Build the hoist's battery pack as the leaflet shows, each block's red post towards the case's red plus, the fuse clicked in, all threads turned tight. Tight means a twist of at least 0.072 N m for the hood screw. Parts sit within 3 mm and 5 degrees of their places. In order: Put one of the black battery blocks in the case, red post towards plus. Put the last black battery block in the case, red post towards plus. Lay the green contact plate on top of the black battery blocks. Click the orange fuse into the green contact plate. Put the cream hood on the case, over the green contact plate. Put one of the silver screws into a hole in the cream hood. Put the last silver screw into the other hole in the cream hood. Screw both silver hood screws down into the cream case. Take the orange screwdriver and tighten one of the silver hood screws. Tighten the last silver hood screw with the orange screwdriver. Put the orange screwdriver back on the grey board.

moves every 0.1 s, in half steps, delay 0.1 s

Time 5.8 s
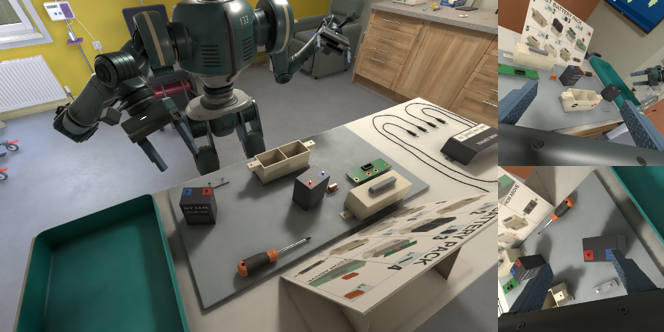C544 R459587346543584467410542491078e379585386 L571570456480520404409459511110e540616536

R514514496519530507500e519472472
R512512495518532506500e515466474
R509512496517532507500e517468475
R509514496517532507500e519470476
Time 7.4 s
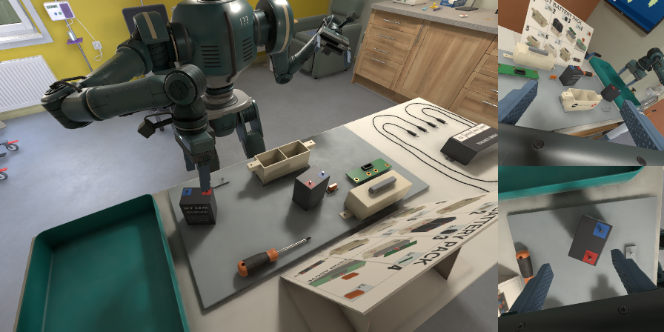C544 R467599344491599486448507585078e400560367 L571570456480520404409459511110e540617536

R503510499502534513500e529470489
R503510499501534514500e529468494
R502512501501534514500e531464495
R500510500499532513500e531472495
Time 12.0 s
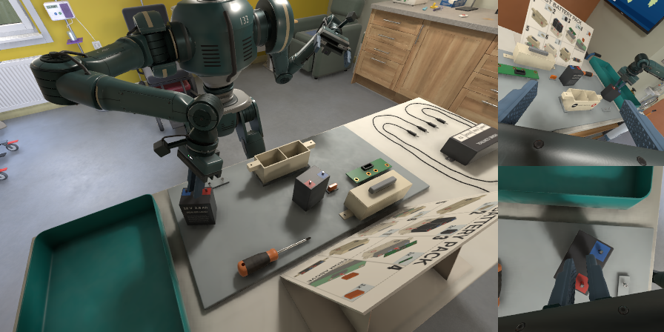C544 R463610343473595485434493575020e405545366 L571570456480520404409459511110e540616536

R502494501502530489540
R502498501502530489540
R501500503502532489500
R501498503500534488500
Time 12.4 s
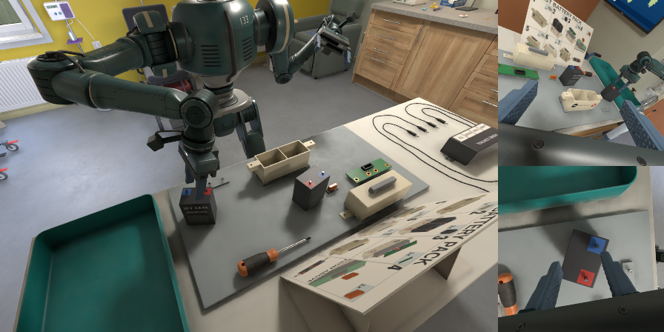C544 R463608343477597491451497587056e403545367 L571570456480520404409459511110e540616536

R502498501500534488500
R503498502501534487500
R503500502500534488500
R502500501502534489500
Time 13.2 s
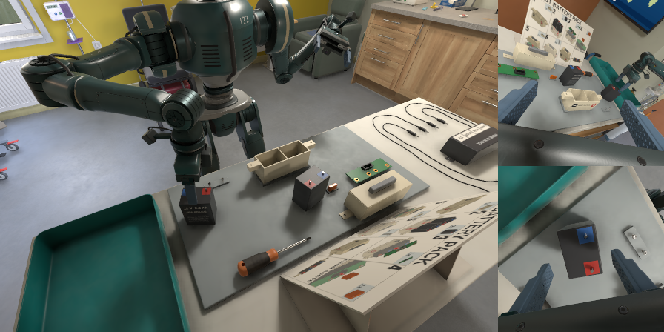C544 R464607344491600499497500600078e398547368 L571570456480520404409459511110e540616536

hold
hold
R498518499
R496534500500498500500
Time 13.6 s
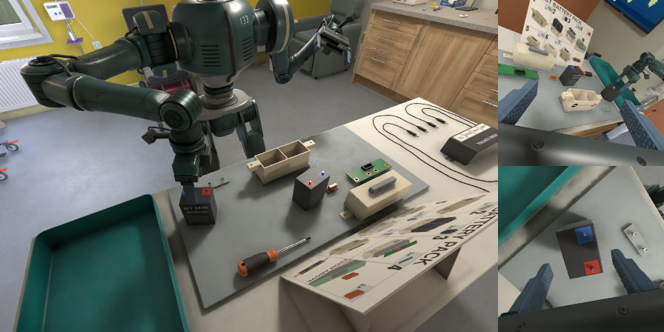C544 R464608344492600500499500600078e397548368 L571570456480520404409459511110e540616536

R496542500e497508501
R497540501
R498534499
R498530499
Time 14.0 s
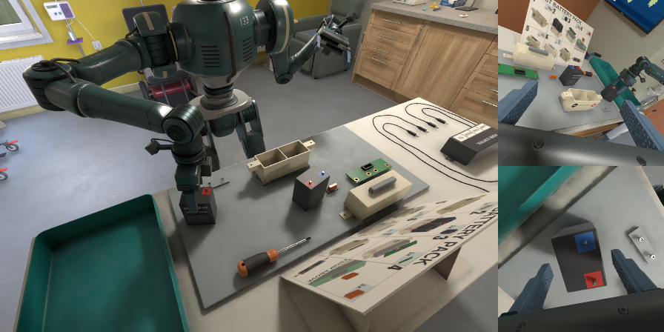C544 R463616344492600500498500600078e397550368 L571570457480520404409459511110e541617536

R498518499
hold
hold
R499500502502500501460
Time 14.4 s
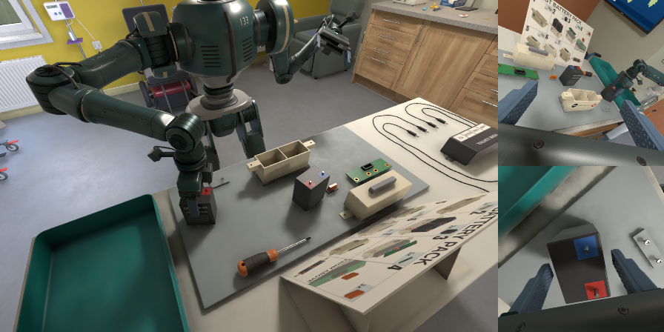C544 R463620344492600500498500600078e397552368 L571570457480520404409459511110e541617536

R499500502502500501460
R500500500500500500460
R500498500500500500460
R500498500500500500460
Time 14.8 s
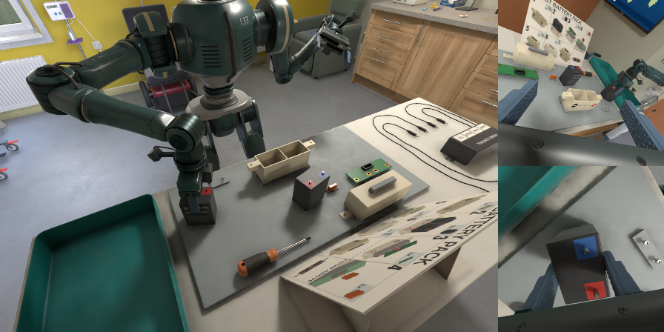C544 R463620344491600500498499600056e398552368 L571570456480520404409459511110e541617536

R500498500500500500490
R500494500500500500490
R502474501500500500490
R505448503500496500500
R526422515498486499500
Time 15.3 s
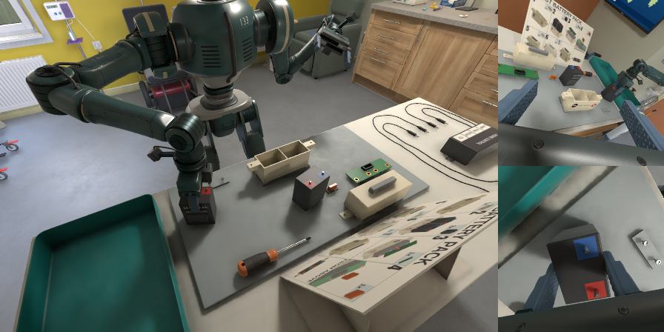C544 R463619344491600501498499600056e397551368 L571570456480520404409459510110e541617536

R546408529498476499500
R558408536498468499500
R564418537498466499500
R570436543500466500500
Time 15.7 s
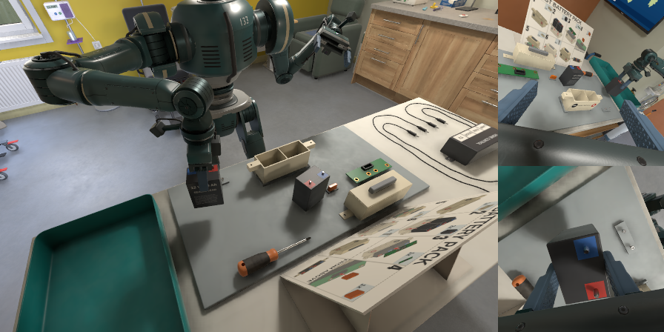C544 R471602349491600499481499598056e402545367 L571570456480520404409459511110e541617536

R575450546500464500500
R582468550498464499500e573474494
R587484553498466499500
R588494556500466500500
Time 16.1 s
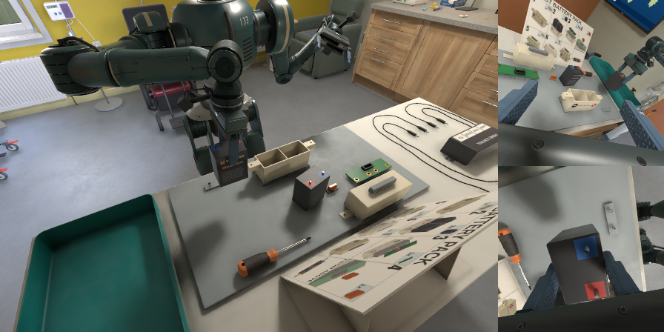C544 R488592359492600497455500589056e417539365 L571570456480520404409459510110e540616536

R586496555500466500500
R586496555500466500500
R586500555500466500500
R586506555498468499500
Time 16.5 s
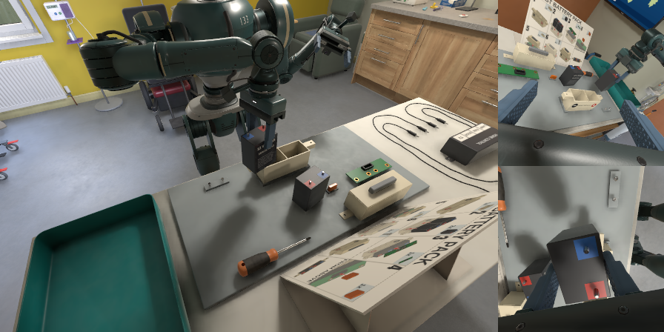C544 R507592371493600495433499574056e436538366 L571570456480520404409459510110e540616536

R582512550498470499500
R563510539500474500500
R542506527500476500500
R521500512500454500500
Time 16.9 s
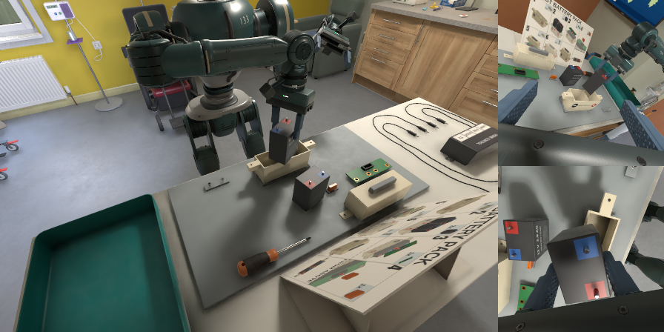C544 R525596382495600493418500557056e453540371 L571571456480520404409459510110e540616536

R505494503500426500500
R500492500500408500500
R500492500499402502500
R502492501499400502500
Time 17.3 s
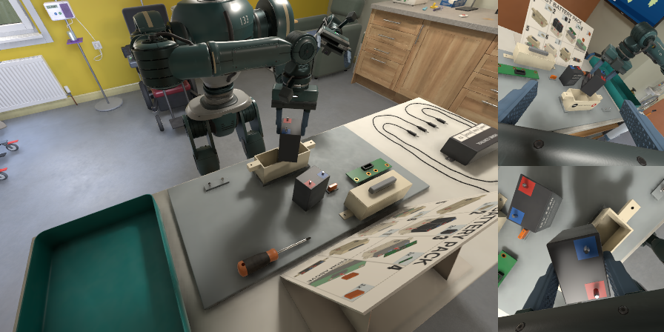C544 R527597384499600492400500509056e454541371 L571570456480520404409459511110e540616536

R501492503499398502500
R501492503499396502500
R501492503500398500500
R501494503500398500500
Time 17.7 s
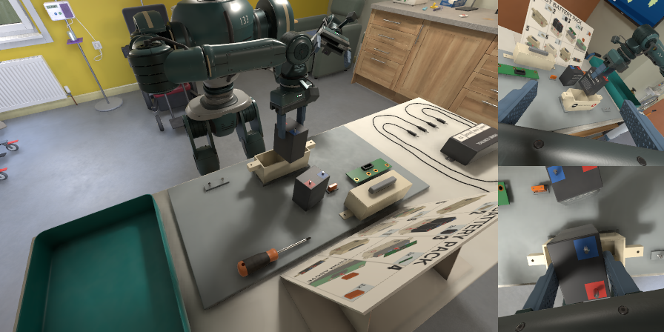C544 R528597384505600493423500436056e452543370 L571570456480520404409459511110e540616536

R501494503499396502500
R501492503499396502500
R498492503499400502500
R498492503500412500500
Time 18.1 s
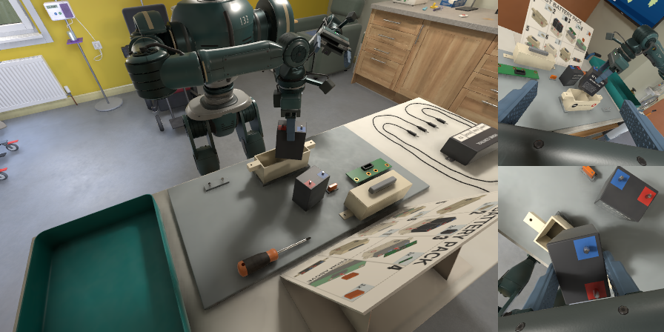C544 R528597384508600499492500400056e450546369 L571570456480520404409459511110e540616536

R499492502500426500500
R499492502500458500500
R499494502500486500500
hold
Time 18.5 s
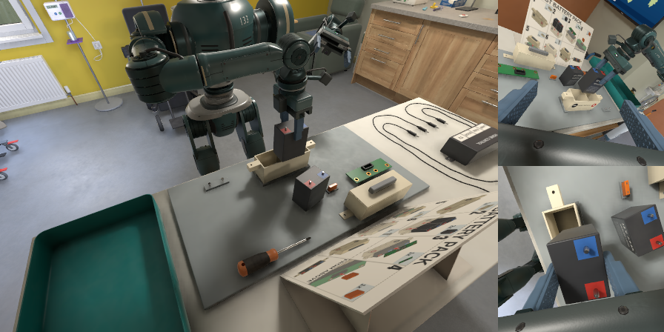C544 R528597384508600504543500410056e450547368 L571570456480520404409459511110e540616536

hold
hold
R509492517
R519494532
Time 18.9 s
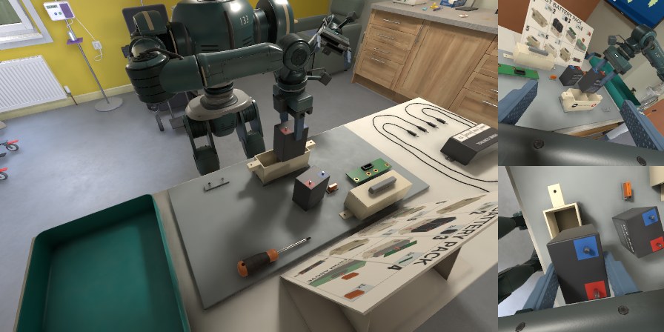C544 R528597385508600504544500410056e450547368 L571570456480520404409459511110e540616536

R524494542
R522496541
R513504529498498499500
R506508513
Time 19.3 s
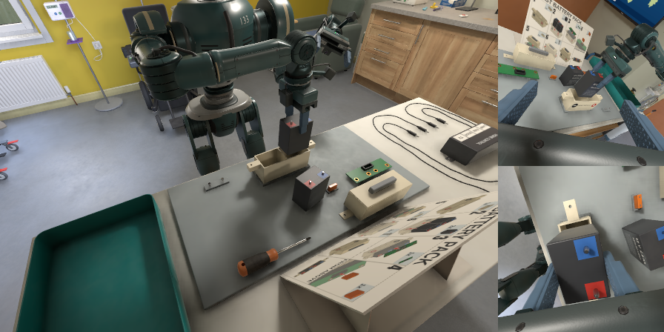C544 R533597393508600504544500410056e456547371 L571570456480520404409459511110e540616536

R501504505
hold
hold
hold
hold
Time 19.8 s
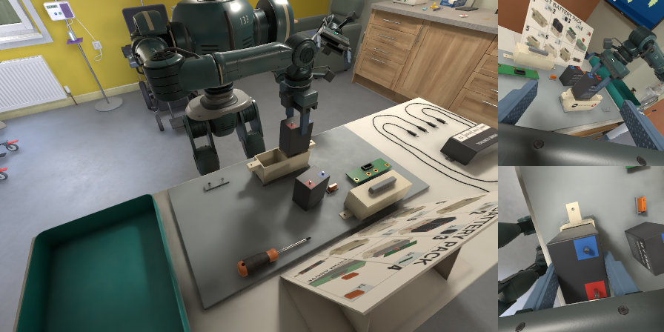C544 R534599394508600503545499411056e457548371 L571570456480520404409459511110e540616536

R500500500
R500508500503500499500
R499510502
R498508499
hold
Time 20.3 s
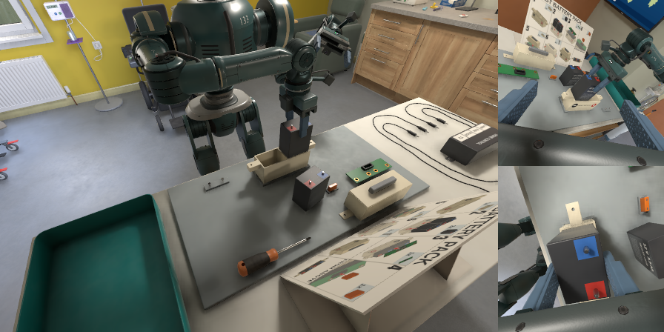C544 R534602394508600505545501411056e457550371 L571570456480520404409459511110e540616536

R499496502
hold
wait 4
R499490502
hold
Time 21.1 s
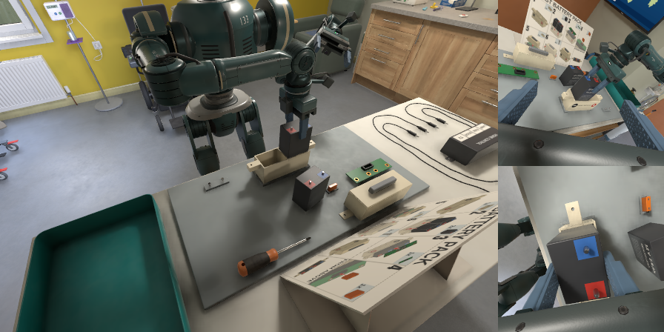C544 R533603394508600505545501411056e457550371 L571570456480520404409459511110e540616536

hold
hold
R499512502
R499530502
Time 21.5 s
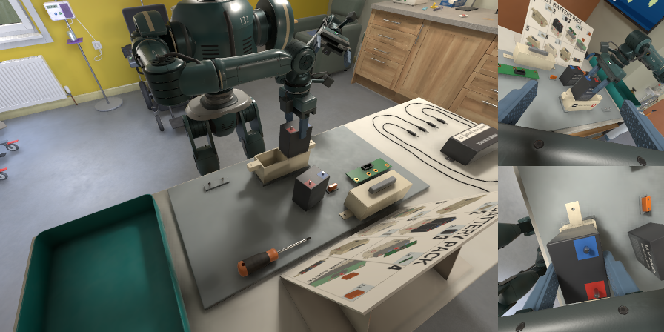C544 R534603394508600504545500411056e457550371 L571570456480520404409459511110e540616536

R499542502
R500540500
R499536502
R499526502
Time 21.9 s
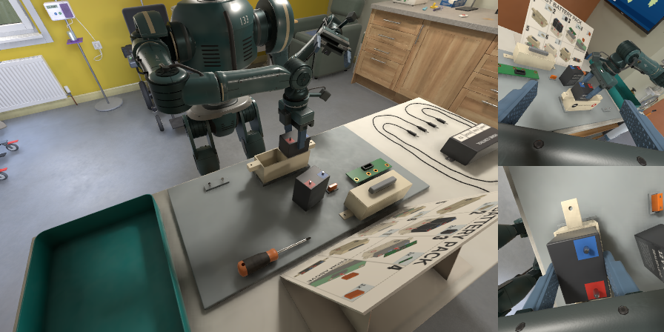C544 R534614394508600504545500411056e457555371 L571570456480520404409459511110e540616536

R499518502
R500510500
hold
R499496502
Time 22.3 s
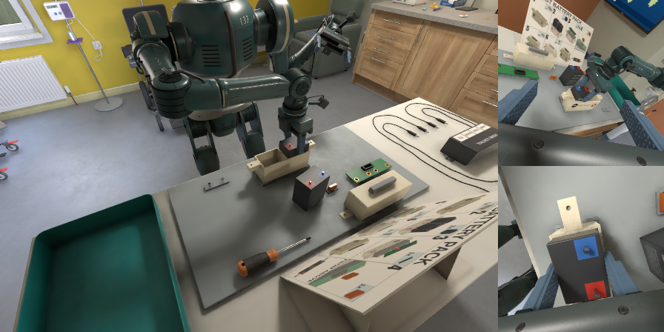C544 R534619394508600505545500411056e457558371 L571570456480520404409459511110e540616536

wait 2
R499502502500500500522 L500500500500500500460
L499500502500500500460
L499500502500500500460
L500500500500500500460
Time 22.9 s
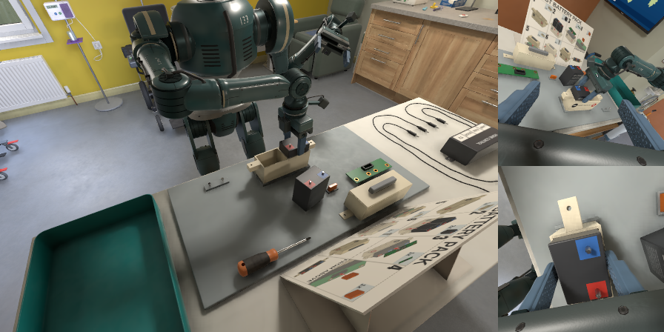C544 R534619395508600505545500411067e457558371 L571570457480520404409459511100e540616536

hold
hold
hold
hold
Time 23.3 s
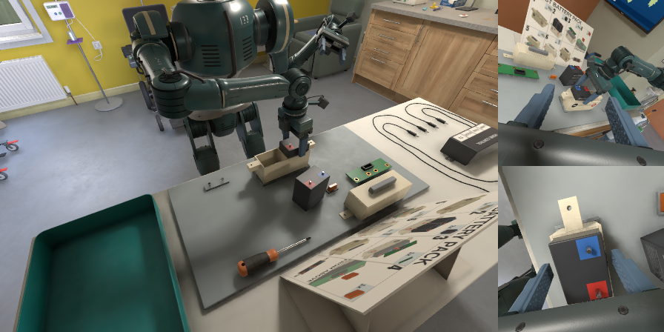C544 R534619395508600504545500411078e457559371 L571571457480520404409459511064e540616536

R498488499 L503504488503500499500
R497464498 L510516467508498498500
R498442492501498498500 L516528445516496496500
R499428478503496495500 L521538424521494496500
